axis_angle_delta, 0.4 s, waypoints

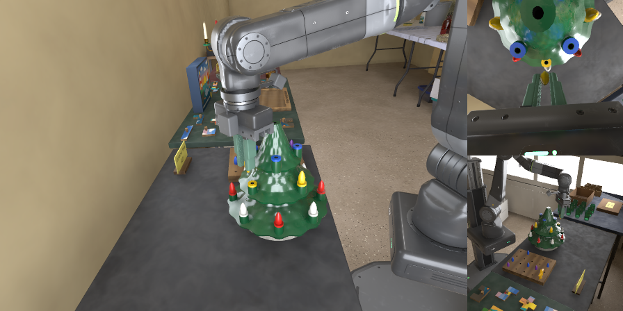R 490 238 199, 0 -1 -100, -91 42 -1, 13. Base. Camera 300 649 478, 40 -77 -50, -90 -42 -9

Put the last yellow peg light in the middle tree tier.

position: -0.6 -0.4 -0.9; rotation: 0.73 0.66 -0.14 0.2; gripper: 0.0
base: 0.0 0.0 0.0
